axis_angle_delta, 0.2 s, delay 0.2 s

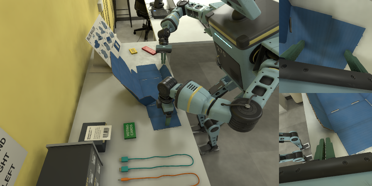R 412 -226 842, 17 70 -69, 98 -22 3, 4. L 536 214 815, 0 0 -100, 1 100 0, 110. Base. Camera 748 733 1527, -11 -70 -70, -98 18 -3

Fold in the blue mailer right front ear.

right position: 0.3 5.9 -1.5; rotation: 0.84 -0.07 -0.53 10.4; gripper: 0.0
left position: 0.2 -0.1 -2.2; rotation: -0.67 0.74 0.06 0.6; gripper: 11.0
base: 0.0 0.0 0.0
